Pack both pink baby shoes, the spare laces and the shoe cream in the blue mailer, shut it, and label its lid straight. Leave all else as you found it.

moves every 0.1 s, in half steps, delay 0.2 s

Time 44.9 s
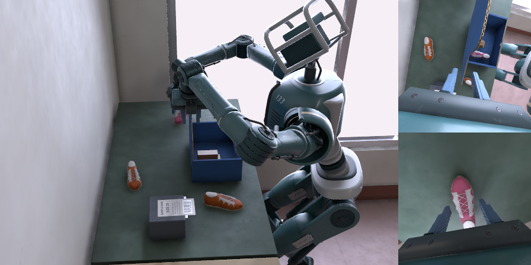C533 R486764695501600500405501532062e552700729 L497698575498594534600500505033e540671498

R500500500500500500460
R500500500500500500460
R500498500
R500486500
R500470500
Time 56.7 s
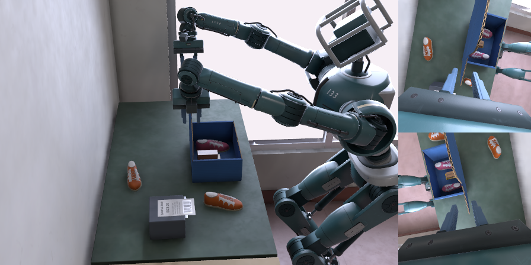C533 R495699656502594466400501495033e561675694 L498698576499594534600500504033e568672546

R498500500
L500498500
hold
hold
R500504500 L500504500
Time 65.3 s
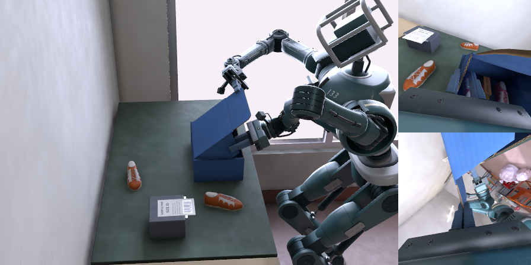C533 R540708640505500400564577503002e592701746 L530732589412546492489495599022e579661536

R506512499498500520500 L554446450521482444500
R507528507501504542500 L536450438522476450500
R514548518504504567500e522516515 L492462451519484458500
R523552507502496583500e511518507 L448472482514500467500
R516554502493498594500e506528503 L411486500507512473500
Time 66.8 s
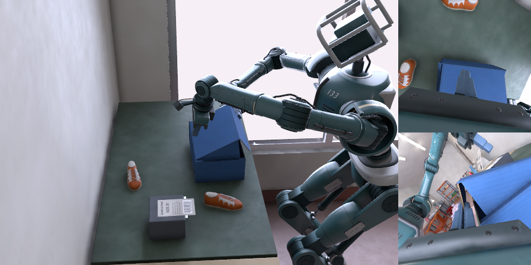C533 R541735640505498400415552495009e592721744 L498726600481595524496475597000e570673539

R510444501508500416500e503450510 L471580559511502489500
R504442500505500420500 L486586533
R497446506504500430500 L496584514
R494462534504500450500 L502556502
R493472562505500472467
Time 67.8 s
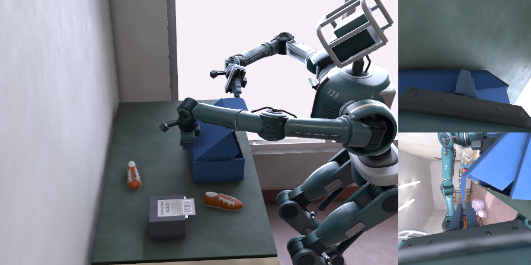C533 R541715651504512401465593510004e599706750 L490751615491594534495466594000e560694559

R497458494542500567500
R495460491541502561500
R493462487542504557500
R494468483539508547500e489450487
R495472475538512539500
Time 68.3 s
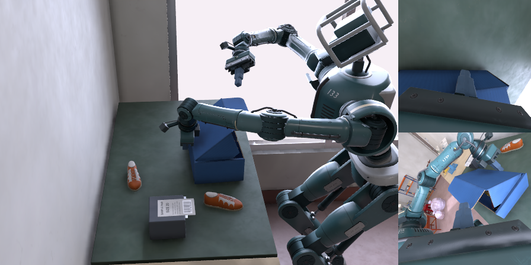C533 R541704649485547413423549540000e600696750 L490751615491594534495466594000e560694560

R495478457543520529500
R493482437546530520500
R494492417542544501500
R495504403536556484500e433364353
R496512397531564475500e444372322
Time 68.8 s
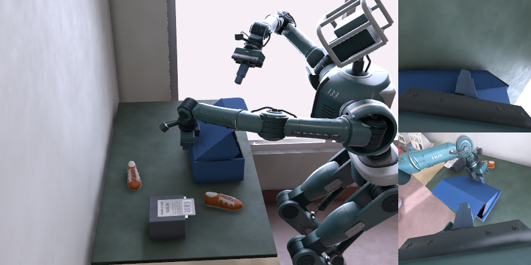C533 R539698638457569441424508564000e592678741 L490751615491594533495466594000e560694560

R500512401529562473500e462402314
R504510432518542482500
hold
R502500500
hold
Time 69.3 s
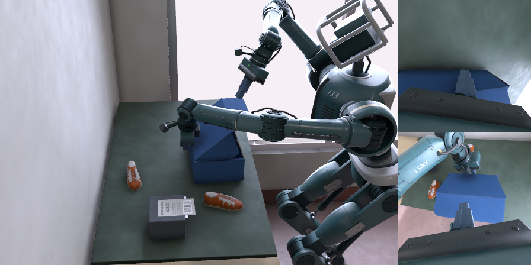C533 R538701616454587481461499592000e579651701 L490751615491594534495466594000e560694560

R500500498500500500500
hold
R502512500500498500500 L500500498
R508534501500494500500 L505500493500496500500
R512552501500492498500 L508500487500492500500
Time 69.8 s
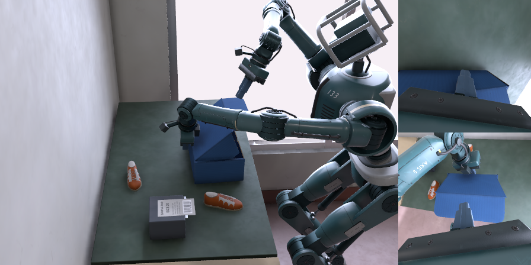C533 R538701617454586481461500592000e579651700 L490751615491594534495466594000e560694559

R514558502500490500500 L510498485500490500500
R512558501500492500500 L507500489500492500500
R510558501 L505500495
R506554501
R502544500
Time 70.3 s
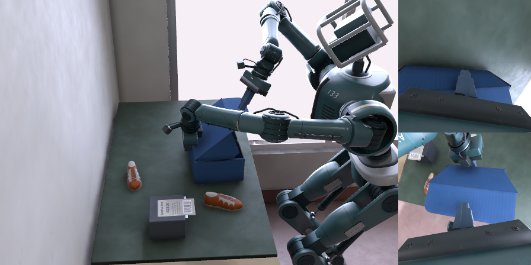C533 R541714617455587478455500590000e576655702 L492751613489594533489466593000e561692554

R500538500e493506495
R494534499e493506493
R490532499e491508495
R488532499
R484530498
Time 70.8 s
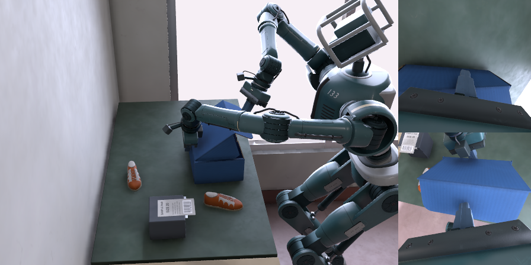C533 R541725617455587478455500589000e574658701 L492751612489594533489466593000e561692554

R478526497
R474522497
R472520497
R476520497
R490522499
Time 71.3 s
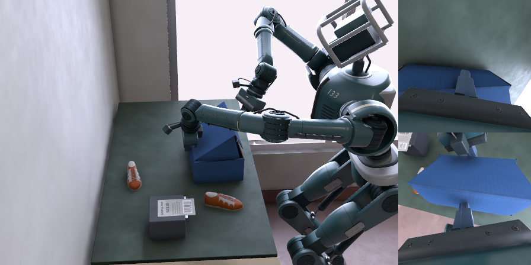C533 R537731616456587478455500589000e571661700 L492751612489594533489466593000e561692554

R502528500
R506534501
R508536501
R508534501
R506526501
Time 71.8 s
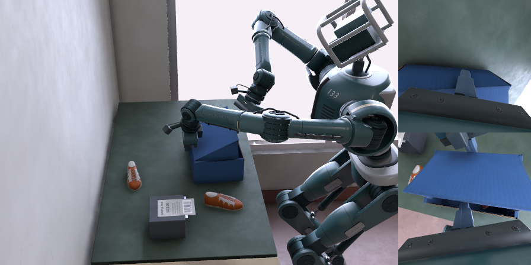C533 R537737616455587478455500589000e568663699 L492751612489594533489466593000e561692554

R502514500
hold
R498502500
hold
R506494501e506490501 L498484498
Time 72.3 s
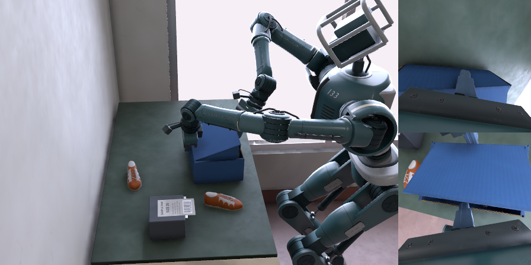C533 R538741616455587478455500589000e567665698 L492751612489594533490466593000e561692554

R522478503e513480506 L493446491
R526458503e519474510 L495418475498504502538
R510438501e522474515 L503422454489510507500
R488426499e522476515 L517444427480522514500
R476422497e519480512 L530462399471532521500e539440422
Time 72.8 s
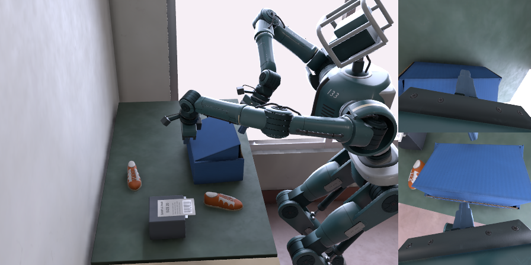C533 R542736617455587478455500590000e569662699 L491739609489594532492467594000e562688554

R468432496503500494500e508488503 L538474380465540526500
R462460494508500487500 L541482378460544528500
R453492492513500477500 L537490377458546529500
R446520494516500468500 L534500381456548531500
R460542495516500470500 L530508383454552533500
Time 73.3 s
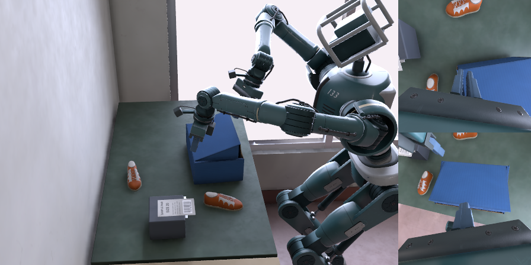C533 R535721616461590481455500589000e572658700 L499731582474596509527498596014e572674534

R496560500508500483500 L525518390452554535500
R522566503 L523524394449556536500e571536412
R526562505 L520528396447556536500e576568404
R520556502 L516532399449556536500e583586409
R514554502 L514532401449558538500e596592419
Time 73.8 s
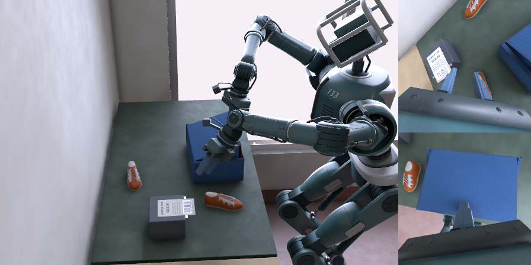C533 R531733616477597488455501589000e565666693 L506735552443582489559549564038e590674511

R510548501 L507536420451552537500e588582440
R506542501 L492544451460542532500e554568466
R502532500 L482542478471530521500e520548486
R500516500 L487522492485516510500e507524495
L496506500
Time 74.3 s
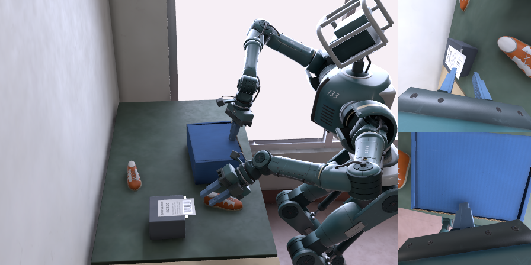C533 R534745616477596488455500589000e563670692 L507745532417555492555583509038e610695493

hold
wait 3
L496500500
hold
hold
L498502500
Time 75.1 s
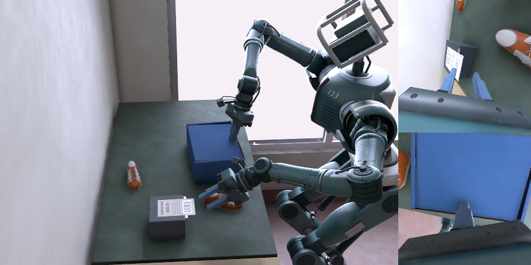C533 R534745616476596488455500590000e563670692 L506746531415553493553585504038e611698492

hold
R500510502 L496502498
R496488502 L475504493
R489460505502500496500e508482503 L451506486
R470446515503504494500 L449508488
R457458523503508492500 L465506492500498500500
R466480518503506492500 L482506498
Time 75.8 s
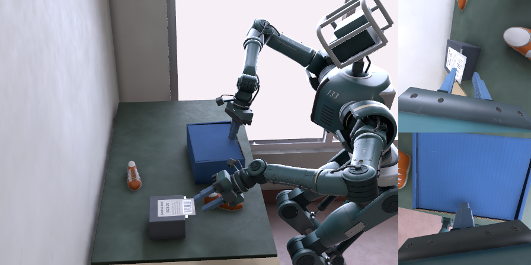C533 R533742616478597489455500589000e564669693 L500747530415553494553585504038e607698494

L494502499
R500498500
L500498500500500500462
hold
hold
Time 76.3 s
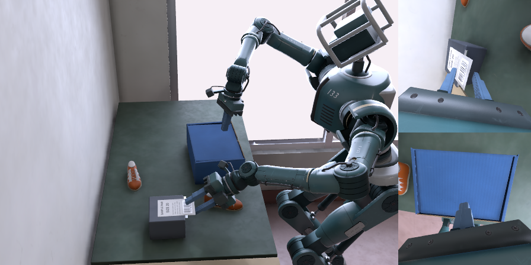C533 R527736620482598491459501591000e564669693 L495748529415553493553585504038e603697495

hold
hold
hold
hold
hold
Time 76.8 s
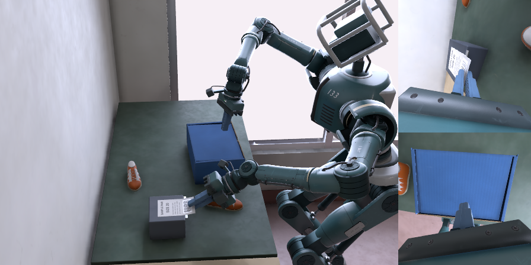C533 R527736620482598491459501591000e564669693 L495746529415552493551586505003e604697495

R496500502 L508524501
R472494513503504494500 L518522502
R444486528505508489500 L530516504
R431480536506512487500 L548498506
R429478538506512487500 L556478505
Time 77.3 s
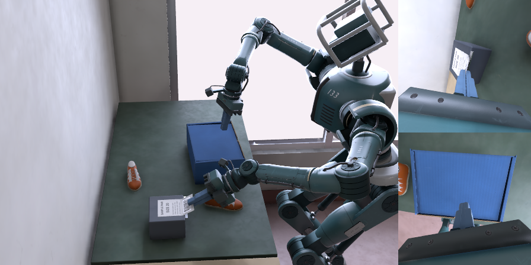C533 R525735621483598492460500591000e564669693 L495745529413550493549587504000e604697495

R427480538506512487500 L550456504
R431480536508510487500 L544440505
R455488525505508491500 L538430504
L534422504
R498500502 L527424513
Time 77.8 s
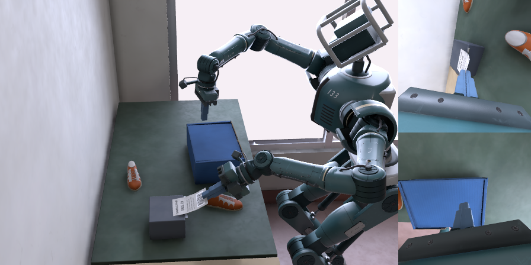C533 R507730631495600498469501595000e560675687 L507737530415553493552585504000e614697491

L523434529e504476502
L516456556
R498500500 L510476584500498500500
L506492601
L505498609500498500500
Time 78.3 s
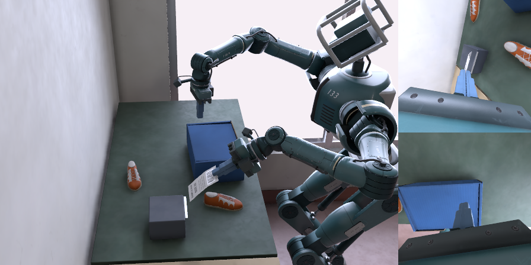C533 R505729632497600499471500596000e560675685 L514720537415553493553585504000e617692491

L505498611e413454552
L505500611e414454560
L505498611500498500500e410458576
L505500611e414464582
L505500613e419468591
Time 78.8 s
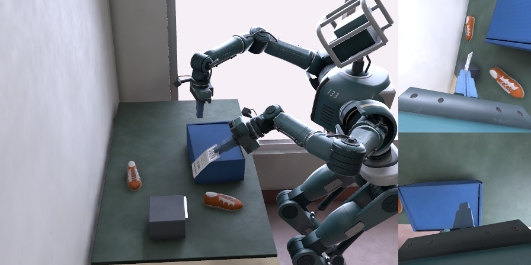C533 R504729632497600499471500596000e560675685 L516719565416553492553585505000e597681503

L503500611e428474598
L503500611500498500500
L505498611
L505498613
L505498607500500502500
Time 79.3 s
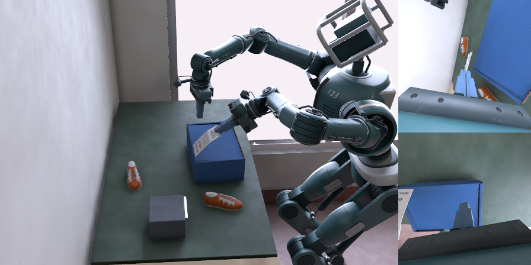C533 R504730632497600499471500596000e560675685 L517719594416553490553585506000e576673527

L504500571
L501500528
hold
L500500498
hold
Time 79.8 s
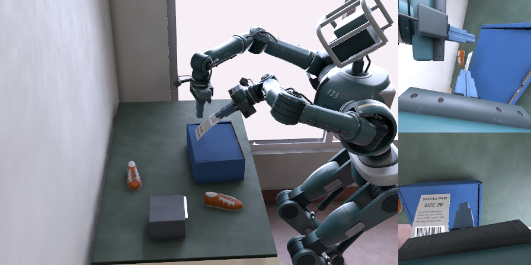C533 R504729632497600499471500596000e560675685 L519719616416553489552585506000e568672548

L500500500
hold
R500500502
hold
hold
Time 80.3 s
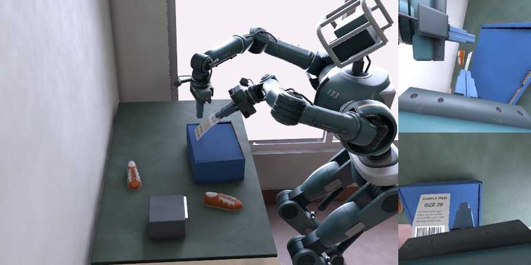C533 R504729632497600499471500596000e560675685 L519719615416553490552585506000e568672548

hold
L508520501500498500500
L514540502
L514542504e492510513
R500502496 L512530501
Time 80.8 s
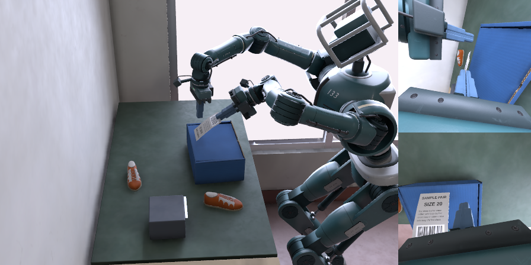C533 R504729632497600499471500596000e560675685 L520721616416553489553585507000e568673548

R503508476 L520532502
R507518455 L526540503
R510534433 L524542503500500498500
R511546423 L520540502
R510550431 L516538502
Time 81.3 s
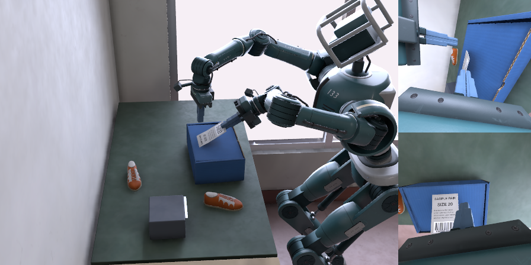C533 R505732626497600499471500596000e559676682 L525731616416553489552585507000e566676551

R508546449 L512532501
R505536474 L506524503
R503528490 L502516500
R500516500
R500510500 L502502500500500500510
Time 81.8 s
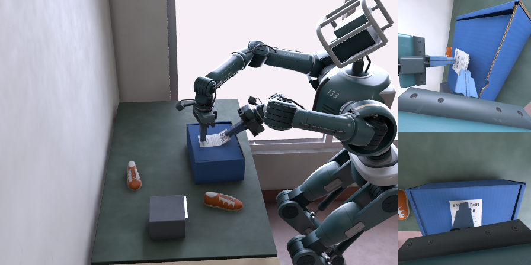C533 R507743613497600499471500596000e558683670 L528739617416553489553585507000e564681554

L500502500500500500508
hold
L500500500
L502500500
L512498501
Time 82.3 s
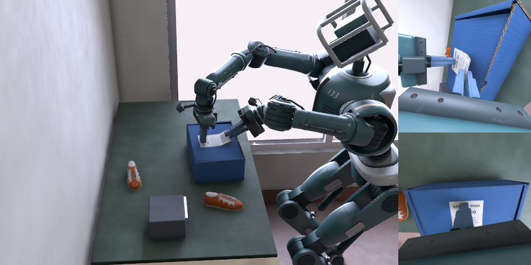C533 R507744613497600499471500596000e557684670 L528740617416553489553585507006e563682554

L526498501500500500540
L547494495502500500540
R500506500 L557488481504500498540
R502498500 L542478449513496493535
R506490503 L520470418524494487500
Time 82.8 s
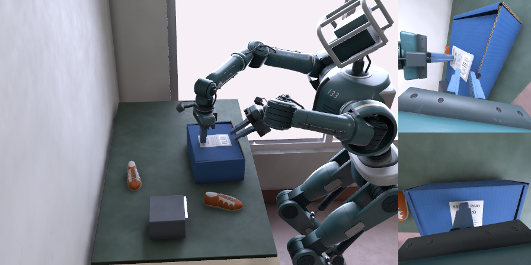C533 R507744613497600499471500596000e557684670 L535739616416553490553585507025e563681555

R522490503 L504464402530494485500
R534496504e505476525 L502462400530494485519e583498343
R528508505 L500460401528494485500
R514514504 L495458403528492485500
R504512500 L491458402528492487500
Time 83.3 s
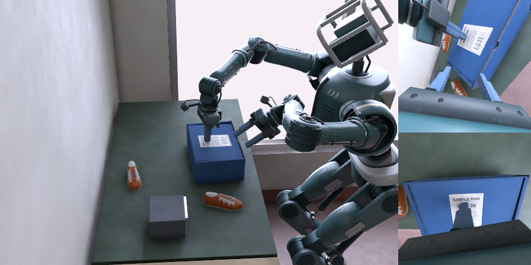C533 R512743613497600499471500596000e558681673 L539730594423563499561574528066e575680525

L489458402528494487500
R502498500 L489456402528494487500
R508490501 L490458410526494487500
R522488503 L495474443517496492500
R534496506
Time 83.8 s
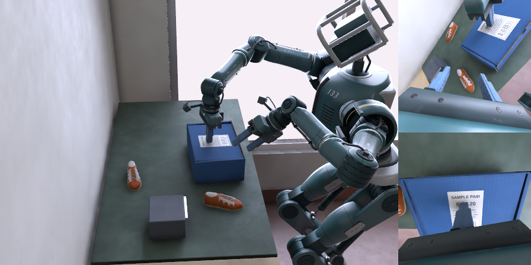C533 R513744614497600499471500596000e558680675 L537719568431571512567557548066e605688496

R526510505
R512516501
R504512498
L500500500
R504496500
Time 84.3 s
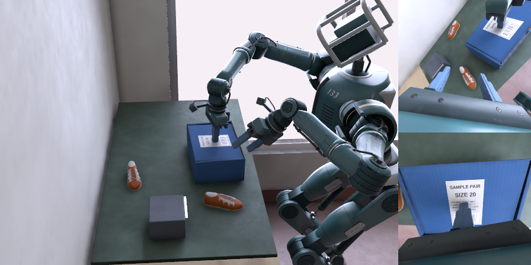C533 R518745614497600499471500596000e559678678 L536717564432572516568553551066e613691492

R508490501
R520488502
R534496504
R528508503
R514516504
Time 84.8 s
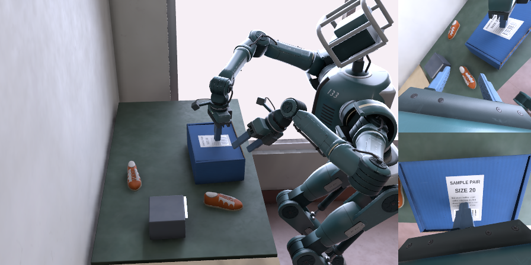C533 R521743615497600499471500596000e559677679 L536717564432572515568553551066e613691492

R504514500
R500504500
R502496500
R506488501
R520488502
R534496504
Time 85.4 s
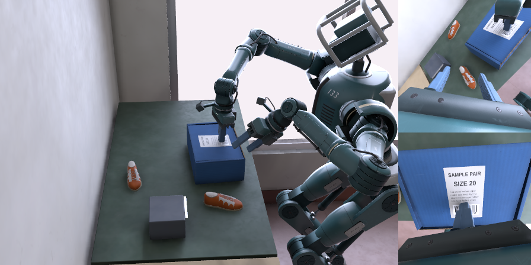C533 R524745615497600499471500596000e559676681 L536717564432572515568553551066e613691492

R528508503
R514516502
R504514500
hold
R500504500
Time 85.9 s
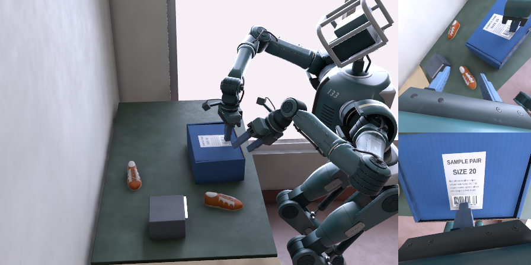C533 R530745616497600499471500596000e560674684 L536717564432572515568553551066e613691492

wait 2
R500486502
R499466506500498500540
R495444524500498500540
R494432548500498502540
R491434575498494504540
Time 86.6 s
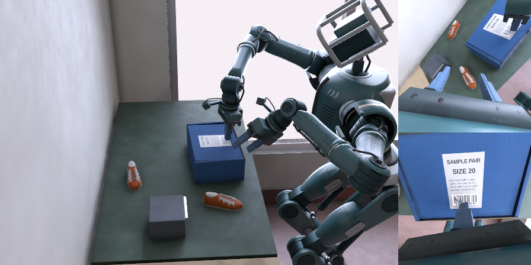C533 R530742616497600499470500595000e561673684 L536717564432572515568553551066e613691492

R491446594495490507540e535474593
R489454609495486511539
R493460614494482513500
R492462618494480515500
R492462618494480515500
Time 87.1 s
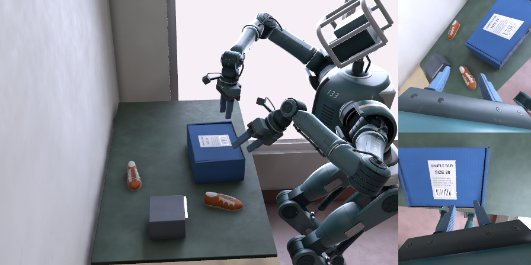C533 R528727636491600496464501593045e568667704 L536717564432572515568553551066e613691492

R492462616494482513500
R491464608494484513500e562524586
R494478570497490508500e542514551
R499492526
hold
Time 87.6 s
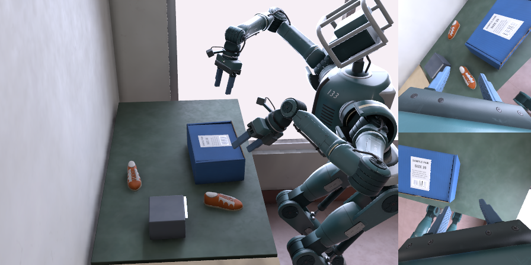C533 R527717666479597487448500586066e584672732 L536717564432572515568553551066e613691492

R498500498500500500500
hold
R500500500
hold
hold
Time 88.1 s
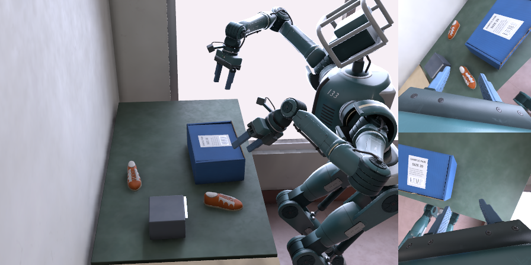C533 R526716670478597486447500585066e586672734 L536717564432572515568553551066e613691492

hold
hold
hold
hold
hold
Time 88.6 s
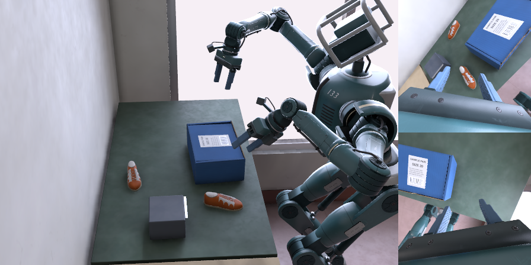C533 R526716670478597486447500585066e586672734 L536717564432572515568553551066e613691492

hold
hold
hold
hold
hold
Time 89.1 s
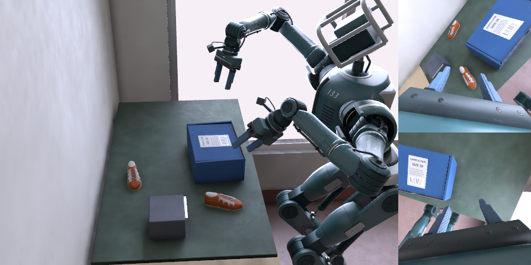C533 R526716670478597486447500585066e586672734 L536717564432572515568553551066e613691492

done
